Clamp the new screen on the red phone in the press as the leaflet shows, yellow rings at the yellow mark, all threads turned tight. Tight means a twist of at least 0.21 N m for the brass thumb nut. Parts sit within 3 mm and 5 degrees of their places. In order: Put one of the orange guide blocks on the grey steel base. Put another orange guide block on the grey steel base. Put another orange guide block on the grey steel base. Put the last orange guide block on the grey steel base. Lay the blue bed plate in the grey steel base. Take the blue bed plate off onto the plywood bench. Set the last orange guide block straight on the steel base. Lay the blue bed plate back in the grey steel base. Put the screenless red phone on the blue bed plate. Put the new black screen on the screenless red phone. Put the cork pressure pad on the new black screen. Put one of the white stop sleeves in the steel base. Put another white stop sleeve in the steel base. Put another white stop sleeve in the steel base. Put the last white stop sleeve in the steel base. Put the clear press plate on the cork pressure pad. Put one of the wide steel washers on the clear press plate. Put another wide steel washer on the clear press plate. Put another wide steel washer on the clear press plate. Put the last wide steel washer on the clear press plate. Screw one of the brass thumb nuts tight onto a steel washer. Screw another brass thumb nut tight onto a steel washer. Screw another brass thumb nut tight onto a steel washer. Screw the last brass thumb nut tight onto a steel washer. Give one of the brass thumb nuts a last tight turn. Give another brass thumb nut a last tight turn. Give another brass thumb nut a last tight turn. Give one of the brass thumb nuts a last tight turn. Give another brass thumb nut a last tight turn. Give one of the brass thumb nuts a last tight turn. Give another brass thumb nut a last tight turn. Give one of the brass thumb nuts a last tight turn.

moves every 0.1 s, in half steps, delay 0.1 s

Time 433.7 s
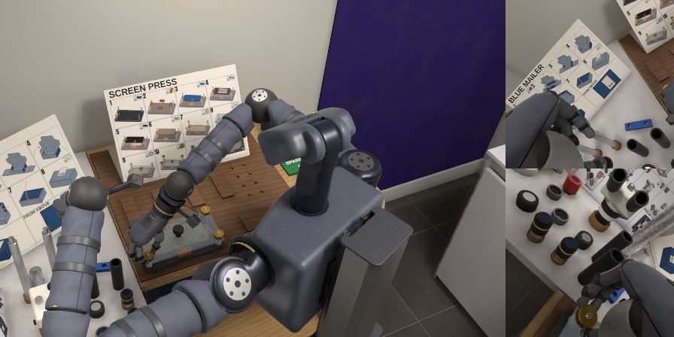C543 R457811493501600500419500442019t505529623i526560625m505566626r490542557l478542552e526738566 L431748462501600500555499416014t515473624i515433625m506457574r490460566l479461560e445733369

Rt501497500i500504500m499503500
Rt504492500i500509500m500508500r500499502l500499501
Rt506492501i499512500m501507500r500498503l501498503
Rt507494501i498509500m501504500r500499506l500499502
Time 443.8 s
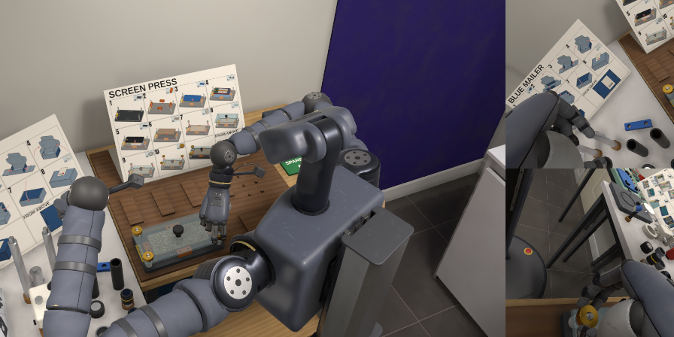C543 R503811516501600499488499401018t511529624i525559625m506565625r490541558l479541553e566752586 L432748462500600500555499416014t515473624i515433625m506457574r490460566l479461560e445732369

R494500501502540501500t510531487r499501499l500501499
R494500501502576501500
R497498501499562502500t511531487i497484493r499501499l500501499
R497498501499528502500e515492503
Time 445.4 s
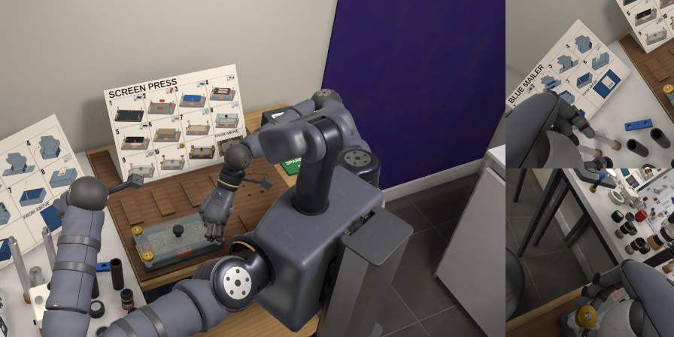C543 R502811516500600499452499412022t508527624i526562626m506566625r490543556l478542551e573750587 L431748462500600500555499416014t515473624i515433625m506457574r490460566l479461560e445732369

Rt503492500i500510500m500508500r500498502l500499502
Rt504493500i499512499m500506500r500499504l500499503
Rt505495501i498510500r500498507l501498506
Ri498503500l500499503
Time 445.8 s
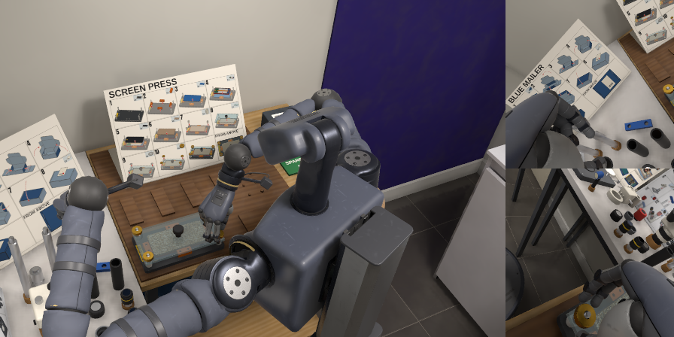C543 R502811516500600499451499413037t511521624i525573625m506573625r490542558l478541553e573750587 L431748462501600500555499416014t515473624i515433625m506457574r490460566l479461560e445732369

Rr500499503l501498504
Rt501501500r500500502l501499503
Rt501501500r500500502
R501490503r500500502
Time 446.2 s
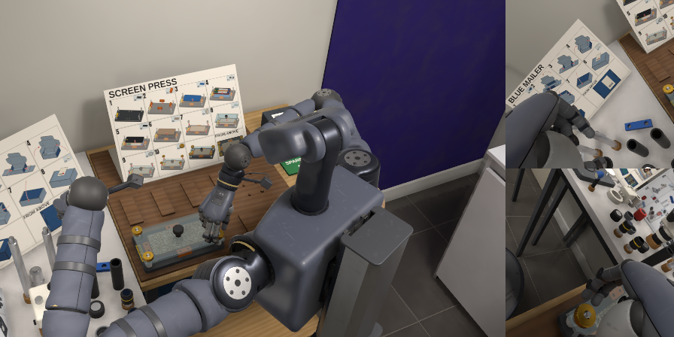C543 R502811516500600499451499413039t514520624i524574625m506574625r490541563l479539558e573750587 L431748462501600500555499416014t515473624i515433625m506457574r490460566l479461560e445732369

R499478504502498501500r500500502l500500501
R491474521502488501500
R477478545500476500500
R466482569500468500500
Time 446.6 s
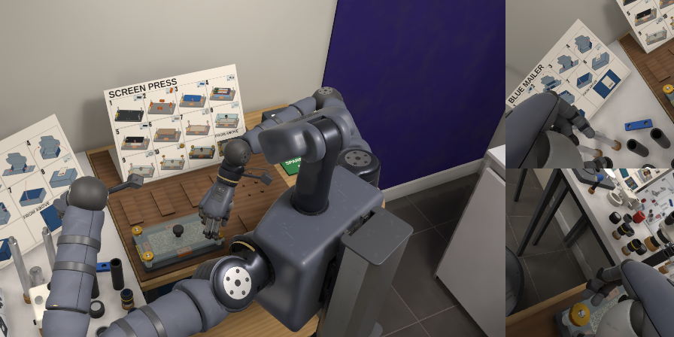C543 R501806519500600500457500410038t515520624i524574625m506574625r490541566l479539559e573748588 L431748462500600500555499416014t515473624i515433625m506457574r490460566l479461560e445732369

R460484581500460500500
R464500572498460499500
R473524552500466500500
R483534532503476499500
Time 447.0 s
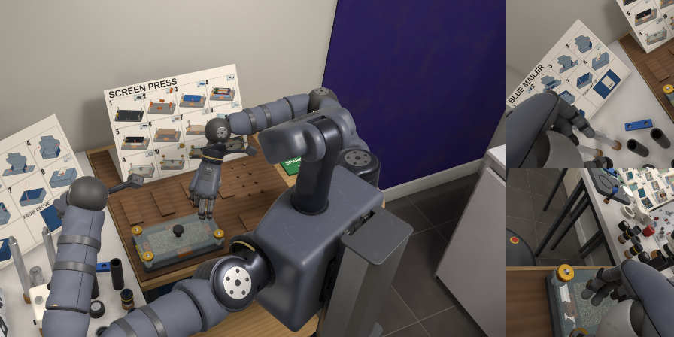C543 R493805534500600499483499402038t515520624i524574625m506574625r490541566l479539559e567751586 L431748462500600500555499416014t515473624i515433625m506457574r490460566l479461560e445732369

R494530516503484499500e482508495
R499520504500490500500e488504497
hold
hold
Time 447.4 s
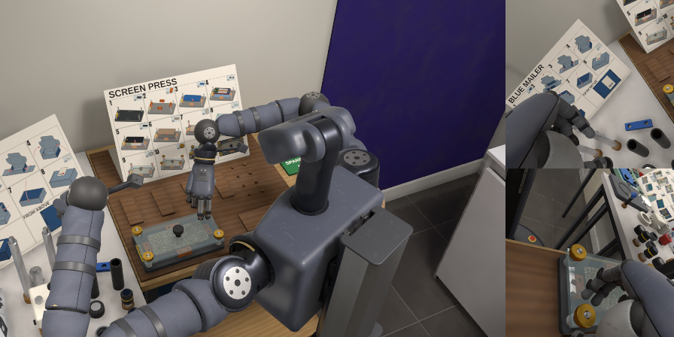C543 R492811538500600499494499400038t515520624i524574625m506574625r490541566l479539559e564752586 L431748462500600500555499416014t515473624i515433625m506457574r490460566l479461560e445732369

hold
Rt500505500i500495500m500495500
hold
Rt500505500i500495500m500495500
Rt500505500i500495500m500495500
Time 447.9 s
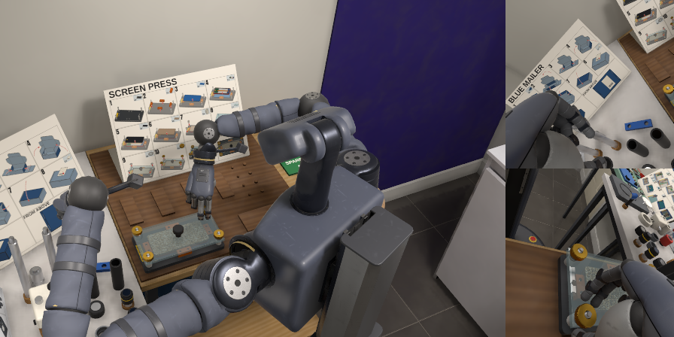C543 R492811537500600499494499400030t515524624i524569625m506569625r490541566l479539559e564752586 L431748462501600500555499416014t515473624i515433625m506457574r490460566l479461560e445732369

Rt500504500i500495500m500495500
Rt500505500i500495500m500495500
Rt500499500i500495500m500499500
Rt501509498i499496499m500496498
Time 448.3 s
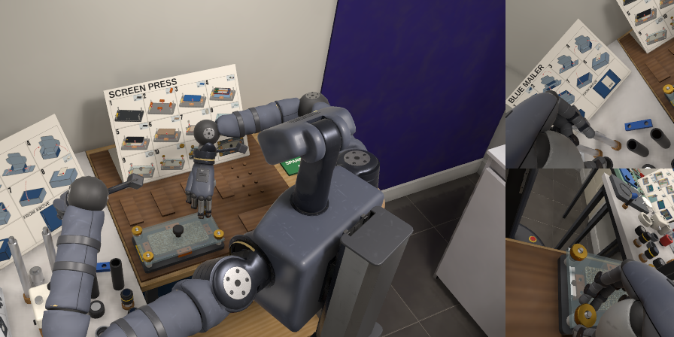C543 R492811537500600499494499400023t515527625i524564626m506565626r490541566l479539559e564752586 L431748462500600500555499416014t515473624i515433625m506457574r490460566l479461560e445732369

Rt502522493i499491497m500490496r500500497l500500498
Rt503530488i498487495m500486494l501500497
R500500500500506500500t503524491i498489496m500489495r500500497
R499498497502526501500t503524491i498488496m500487495r500500497l501501497
R499498497503546499500t504526491i498487496
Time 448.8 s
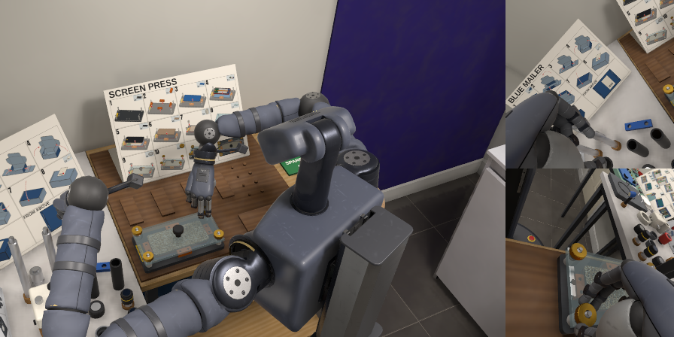C543 R492811537500600500486500401020t514529624i524563625m507564625r490541562l479539556e566752586 L431748462501600500555499416014t515473624i515433625m506457574r490460566l479461560e445732369

R499498497502554501500t505530488i498486495m499485494r500500497l500500498
R498498499500552500500t506533487i497486495m498483493r500500497l500500498e536486507
R497498501499532502500t508534486m498482492l500500498
Rr500501497l500501498
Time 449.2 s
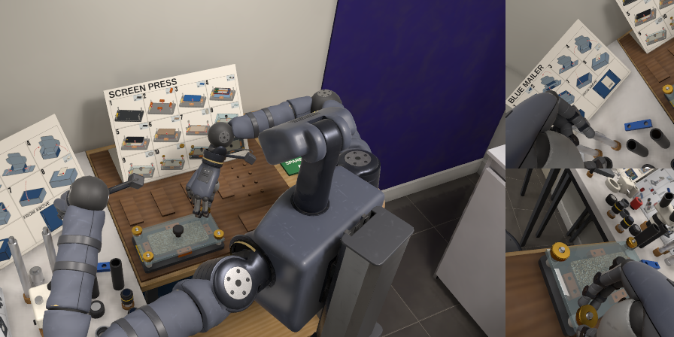C543 R492811537500600500454500411018t511530624i524561625m505564625r490541559l479540554e573750587 L432748462500600500555499416014t515473624i515433625m506457574r490460566l479461560e445733369

Rm500483492l500501498
hold
R497498501500508500500t511534486r500501499l500501499
R497498501500536500500
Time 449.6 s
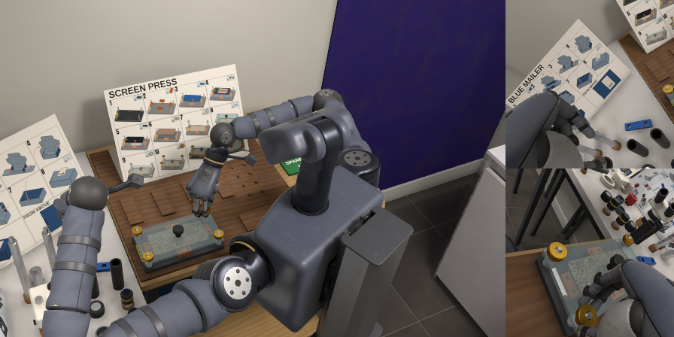C543 R492811537500600500452500412018t511530624i524561625m506564625r490542557l478541552e574750588 L431748462500600500555499416014t515473624i515433625m506457574r490460566l479461560e445732369

R497500501502566501500
R498498499500560500500
R498498499500532500500t514534485r499501499
R497498501500510500500t517533486i497487495m499482492
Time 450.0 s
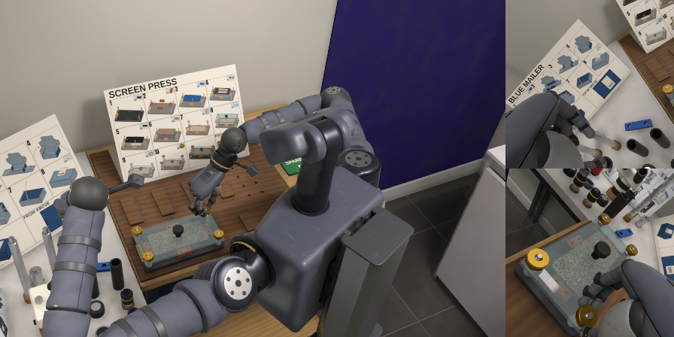C543 R492811537500600500424500434017t507530623i524561625m506564625r490542556l478541551e579748588 L432747462500600500555499416014t515473624i515433625m506457574r490460566l479461560e445732369

Rt519534485
hold
R500500500500500500500
Rt519534485i497486495
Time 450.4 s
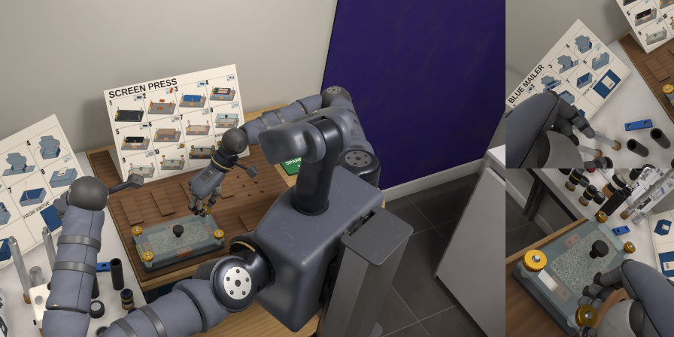C543 R492811537500600500425500434018t508530624i524561625m507564625r490543556l478541551e579748588 L431748462500600500555499416014t515473624i515433625m506457574r490460566l479461560e445732369

hold
Rt520534485
Rt513522493i498491497m499489495
R498498499t501504499i499498499m500498499
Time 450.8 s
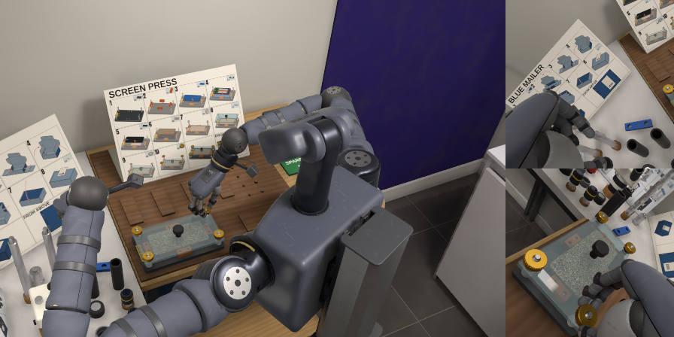C543 R492811537500600500425500434018t510529624i525561625m507565625r490543556l478541551e579748588 L431748462500600500555499416014t515473624i515433625m506457574r490460566l479461560e445732369

R497498501500504500500t498499500i500501500m500501500
Rt499498500i500503500m500502500
Rt500498500i500504500m500504500
Rt502494500i500506500m500506500r500499501l500499501
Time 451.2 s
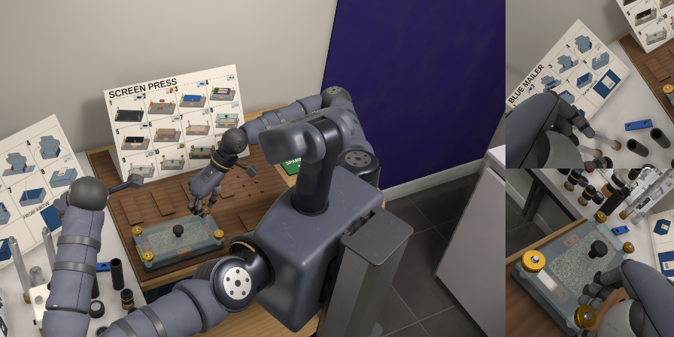C543 R491811537500600500424500435024t508526624i525564625m507567625r490543556l478541551e579748588 L431748462500600500555499416014t515473624i515433625m506457574r490460566l479461560e445732369

Rt504491500i499510500m500507500r500499502l500499504
Rt505494500i499507500r500498506l500499503
Rt504498500m500502500r500499504l501499505
Rt503501500r501497504l501499504
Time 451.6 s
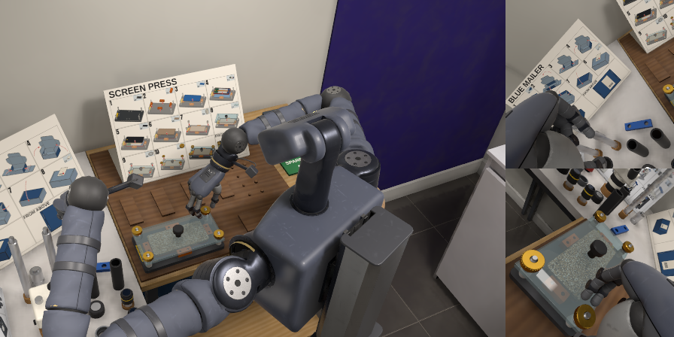C543 R491811537500600500424500435039t513519624i524573625m507574625r490541561l478540555e579748588 L431748462500600500555499416014t515473624i515433625m506457574r490460566l479461560e445732369

Rr500498503l501499504
Rr500499503
R502492501
R503480502500502500500l500500501
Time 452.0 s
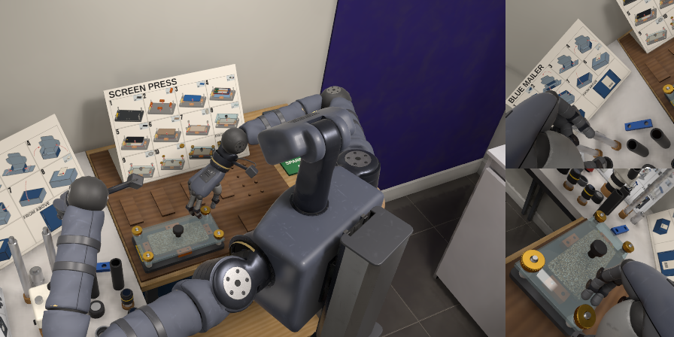C543 R492810537500600500424500435038t515520624i524573625m507573625r490539564l478539559e579748588 L431748462501600500555499416014t515473624i515433625m506457574r490460566l479461560e445732369

R512470511500508500500r500501501
R530464527500520500500r500501501
R548458544500532500500r500501501
R560452554500540500500r500500501
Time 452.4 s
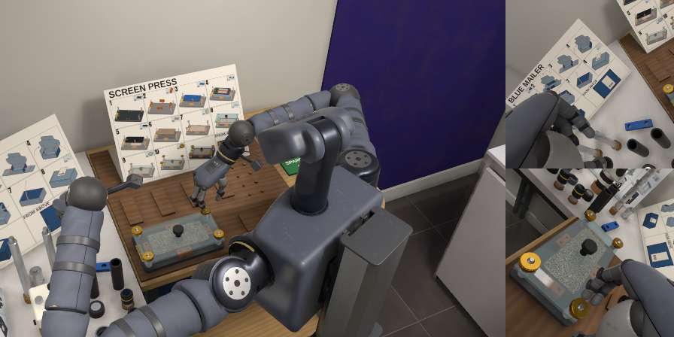C543 R497803543500600500415500447038t515520624i524573625m507573625r490540565l478539560e589744588 L431748462501600500555499416014t515473624i515433625m506457574r490460566l479461560e445732369

R565446558500544500500r500500501
R566446559500546500500
R564446559501546498500
R564446559501544498500
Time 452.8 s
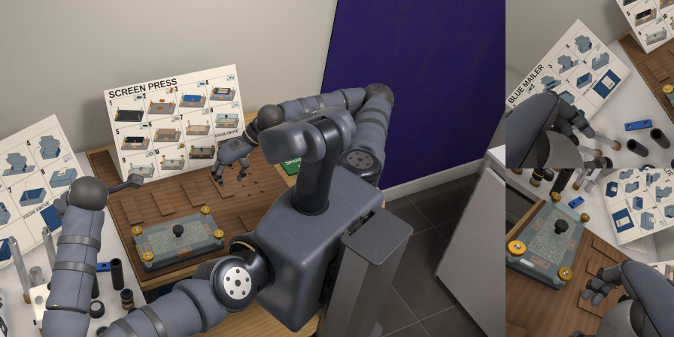C543 R511791555499600501402500478038t515520624i524573625m507573625r490540566l478539560e612740583 L431748462501600500555499416014t515473624i515433625m506457574r490460566l479461560e445733369

R565446561500544500500
R565446561498544499500
R565446561498544499500
R565446561501546498500
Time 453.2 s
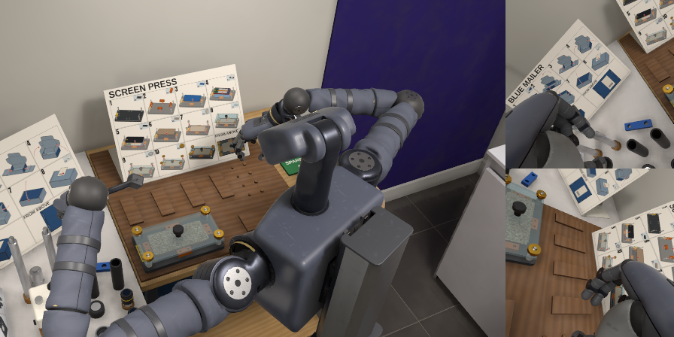C543 R526779568499600500401499511038t515520624i524573625m507573625r490540566l478539560e629739574 L431748462501600500555499416014t515473624i515433625m506457574r490460566l479461560e445732369

R562448558501544498500
R555454551500538500500
R546462543500532500500
R535470533501524498500
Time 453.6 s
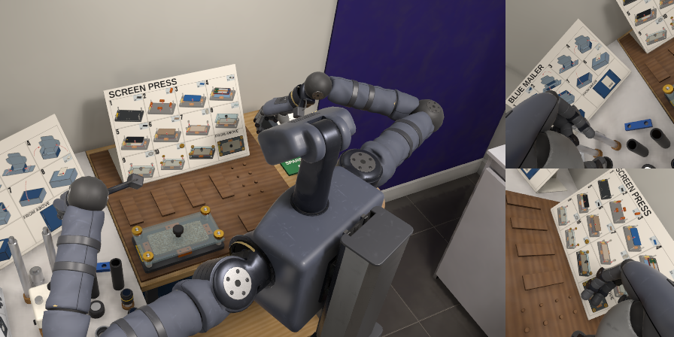C543 R538769580499600500408499539038t515520624i524573625m507573625r490540566l478539560e639740566 L431748462501600500555499416014t515473624i515433625m506457574r490460566l479461560e445732369

R522480522501516498500
R511492509
hold
hold
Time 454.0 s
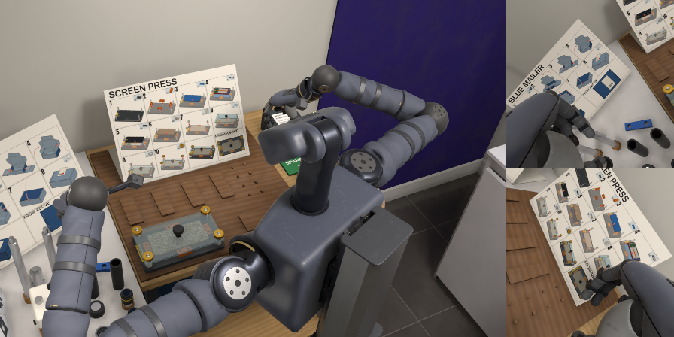C543 R541767582500600501411499546038t515520624i524573625m507573625r490540566l478539560e640740565 L431748462501600500555499416014t515473624i515433625m506457574r490460566l479461560e445732369

hold
hold
hold
hold
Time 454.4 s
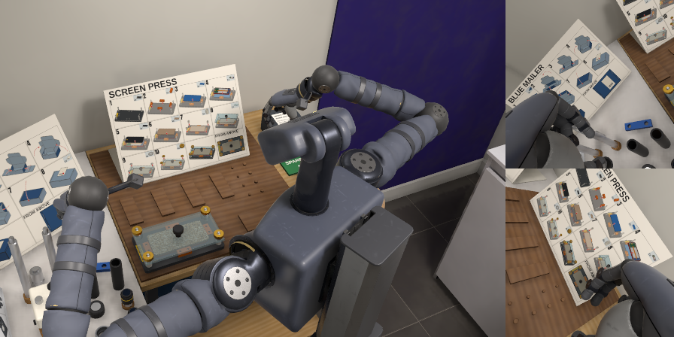C543 R541767582500600501411499546038t515520624i524573625m507573625r490540566l478539560e640740565 L431748462500600500555499416014t515473624i515433625m506457574r490460566l479461560e445732369

hold
hold
hold
hold
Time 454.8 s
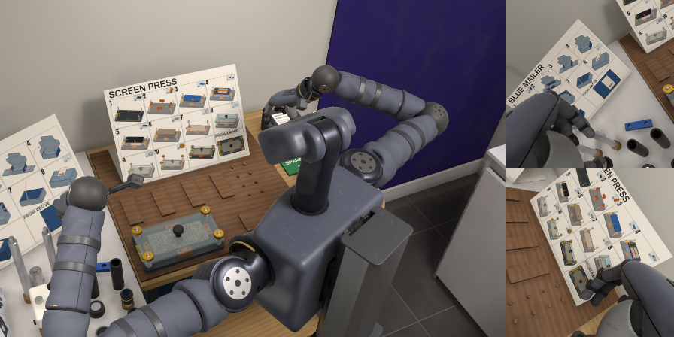C543 R541767582500600501411499546038t515520624i524573625m507573625r490540566l478539560e640740565 L431748462500600500555499416014t515473624i515433625m506457574r490460566l479461560e445732369

done
